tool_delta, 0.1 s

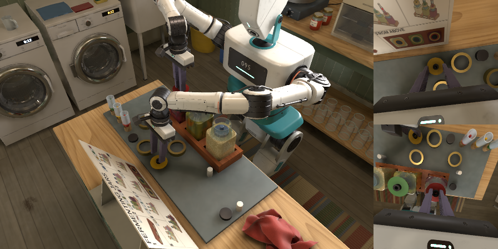R -50 737 922, 0 100 0, -60 0 80, 21. L -139 878 688, -13 99 -10, -60 1 80, 45. Base. Camera 1824, -2 72 69, 100 3 0

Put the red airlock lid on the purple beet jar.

R500500502500500500511 L501500500500500500500 B500500500
